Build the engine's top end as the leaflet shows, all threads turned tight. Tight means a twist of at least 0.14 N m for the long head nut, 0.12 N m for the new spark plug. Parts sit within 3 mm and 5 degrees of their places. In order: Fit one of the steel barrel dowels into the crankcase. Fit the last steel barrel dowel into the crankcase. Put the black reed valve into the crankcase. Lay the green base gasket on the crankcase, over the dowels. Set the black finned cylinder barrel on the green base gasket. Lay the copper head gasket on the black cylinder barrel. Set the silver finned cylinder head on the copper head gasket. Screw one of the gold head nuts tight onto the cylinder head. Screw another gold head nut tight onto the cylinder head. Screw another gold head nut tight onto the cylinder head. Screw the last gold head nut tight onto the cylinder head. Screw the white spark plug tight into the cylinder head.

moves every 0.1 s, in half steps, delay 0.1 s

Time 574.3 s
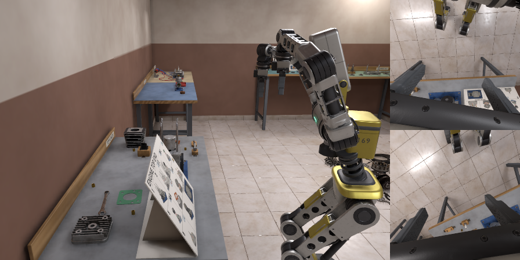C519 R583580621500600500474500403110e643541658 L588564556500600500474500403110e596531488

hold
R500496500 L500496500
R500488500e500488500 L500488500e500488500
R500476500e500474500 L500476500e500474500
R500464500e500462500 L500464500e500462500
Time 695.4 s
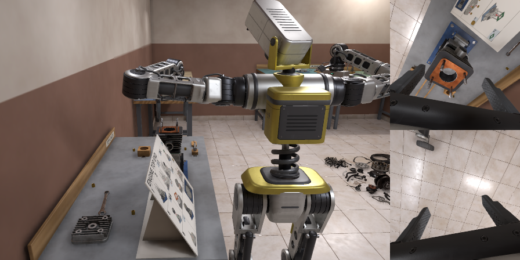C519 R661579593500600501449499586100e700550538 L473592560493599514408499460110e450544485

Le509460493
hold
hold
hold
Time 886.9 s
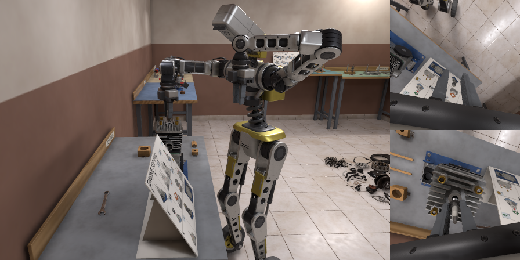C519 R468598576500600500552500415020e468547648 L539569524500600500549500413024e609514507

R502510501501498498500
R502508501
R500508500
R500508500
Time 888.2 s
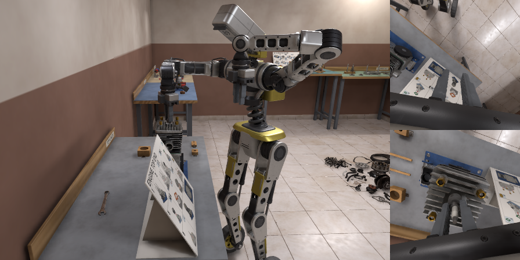C519 R468601576501600501553500415020e468550648 L539569524500600500549500413024e609514507

hold
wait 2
R500500500499546502500
R501502503499592502500
R501502503499610502500
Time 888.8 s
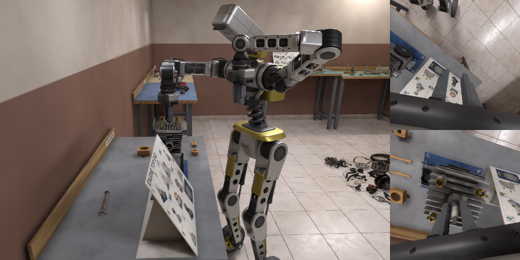C519 R468601576500600500542500409020e468549648 L539569524500600500549500413024e609514507

R502502501500612500500
R502502501500612500500
R502502501500612500500
R502502501500612500500
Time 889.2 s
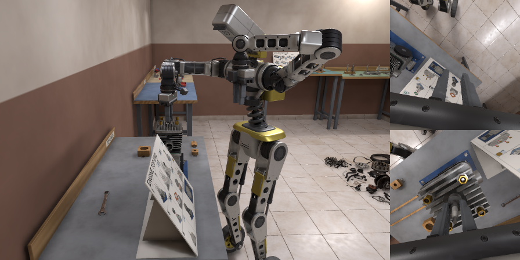C519 R468601576500600500463500407020e467549648 L539569524500600500549500413024e609514507

R501502503500612500500
R502502501500612500500
R502502501500612500500
R502502501500612500500e500494500
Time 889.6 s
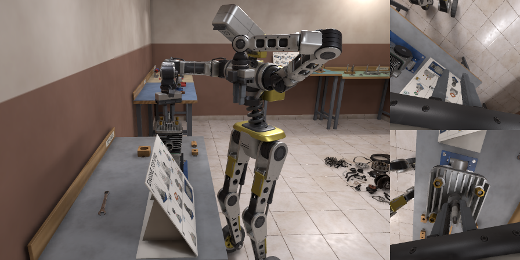C519 R468602576500600500407500464020e467549648 L539569524500600500549500413024e609514507

R502502501500612500500
R501502503501612498500
R501502503501612498500
R501502503500612500500
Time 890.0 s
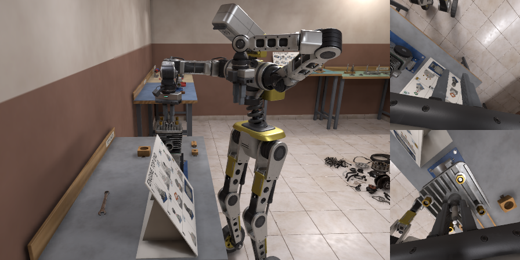C519 R468602576500600500410500543020e467548648 L539569524500600500549500413024e609514507

R502502501500612500500
R502502501501612498500
R500502500501612498500e502488501
R501502503500612500500
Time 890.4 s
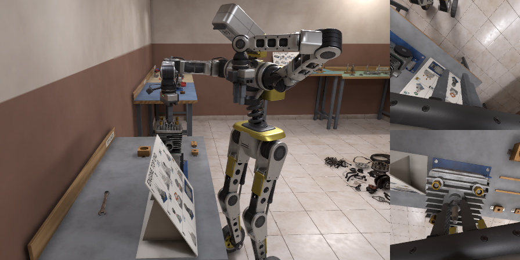C519 R468602576500600500470500595020e468548648 L539569524500600500549500413024e609514507

R501502503500612500500
R501502503501612498500
R501502503501612498500
R499502502500612500500
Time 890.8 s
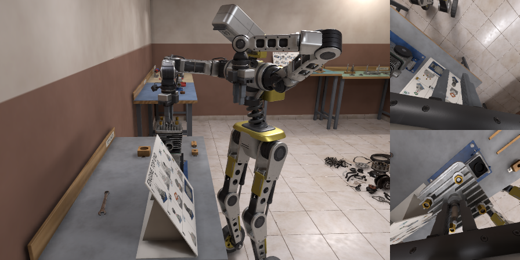C519 R468602576500600500549500587020e468546648 L539569524500600500549500413024e609514507

R501502503500604500500
R501502503500568500500
hold
hold
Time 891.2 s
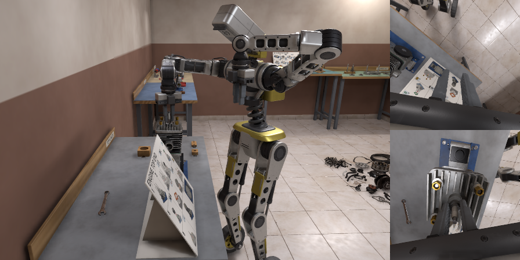C519 R468602576500600500593500536020e468545648 L539569524500600500549500413024e609514507

hold
R500500500500500500500
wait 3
R500500500500500500512
hold
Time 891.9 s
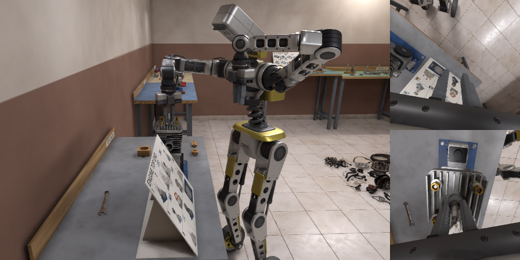C519 R468602576500600500594500534020e468545648 L539569524500600500549500413024e609514507

hold
hold
R500500500500480500500
R499500502500436500500
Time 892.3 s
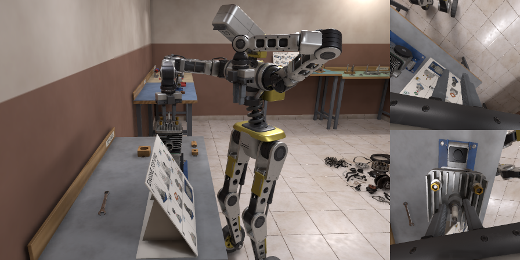C519 R468602576500600500594500535032e468545648 L539569524500600500549500413024e609514507

R501502503500398500500
R500502500500384500500
R500500500500382500500
R500500500500380500500
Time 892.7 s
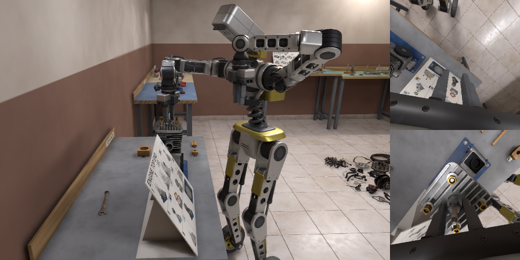C519 R468602576500600500547500588032e468546648 L539569524500600500549500413024e609514507

R500500500500380500500
R500500500500380500500
R500500500500380500500
R500500500500380500500
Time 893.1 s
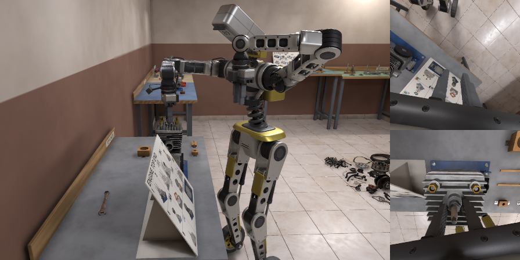C519 R468602576500600500463500593032e468547648 L539569524500600500549500413024e609514507

R500500500500382500500
R500500500500382500500
R501500498500380500500
R500500500500380500500
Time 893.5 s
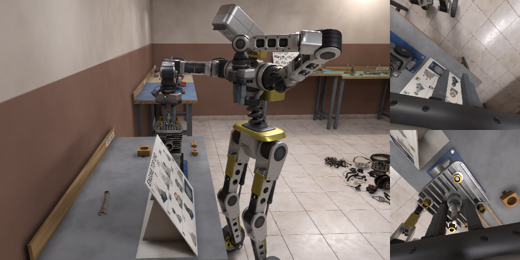C519 R468602576500600500405500531032e467549648 L539569524500600500549500413024e609514507

R500500500500380500500
R500500500500382500500
R500500500500382500500
R500500500500380500500
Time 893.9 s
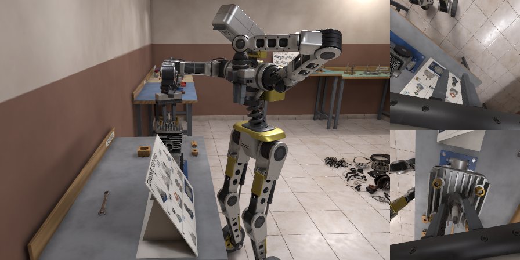C519 R468602576500600500415500448032e467549648 L539569524500600500549500413024e609514507

R500500500500380500500e500498500
R500500500500380500500
R500500500500380500500
R500500500500382500500
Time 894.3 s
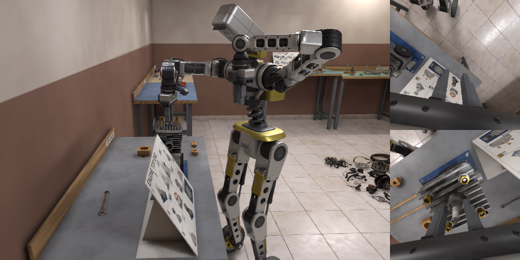C519 R468602576500600500486500401032e467550648 L539569524500600500549500413024e609514507

R500500500500382500500
R500500500500380500500
R500500500500398500500
R500500500500444500500
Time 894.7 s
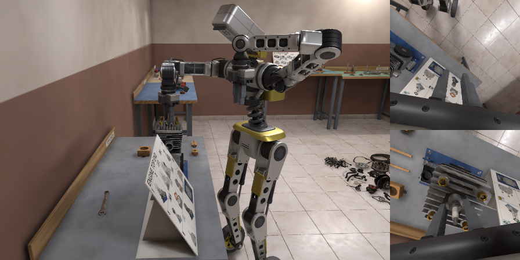C519 R468602576500600500566500425032e467550648 L539569524500600500549500413024e609514507

R500500500500482500483
hold
hold
hold
R500502500500518500493
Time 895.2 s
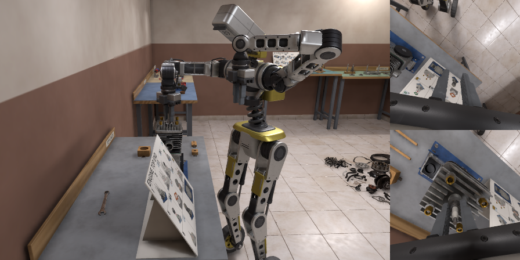C519 R468602576500600500577500436020e467550648 L539569524500600500549500413024e609514507

R500502500501562498504
R500502500501602498500
R500502500500618500500
R499502502500618500500e500492500
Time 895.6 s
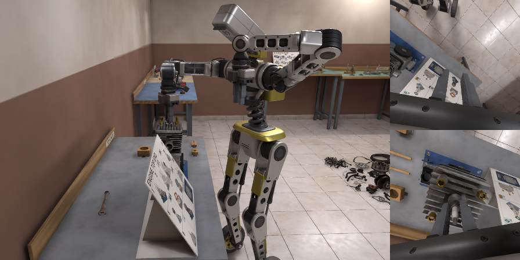C519 R468602576500600500545500411020e467550648 L539569524500600500549500413024e609514507

R499502502500618500500
R499502502500620500500
R499502502500620500500
R499502502500620500500
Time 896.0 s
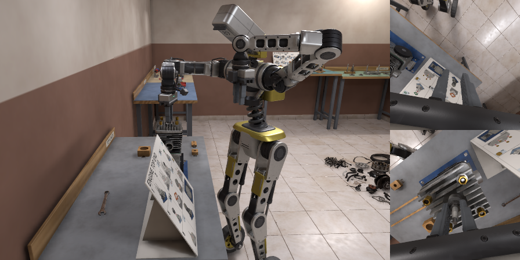C519 R468602576500600500461500408020e467549648 L539569524500600500549500413024e609514507

R499502502500620500500
R499502502500618500500
R501502503500618500500
R501502503500620500500
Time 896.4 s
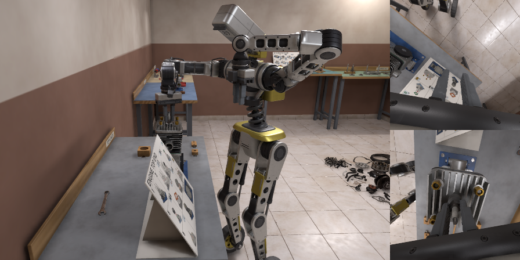C519 R468602576500600500404500470020e468549648 L539569524500600500549500413024e609514507

R501502503500620500500
R501502503500620500500e500494504
R501502503500618500500
R501502503501618498500
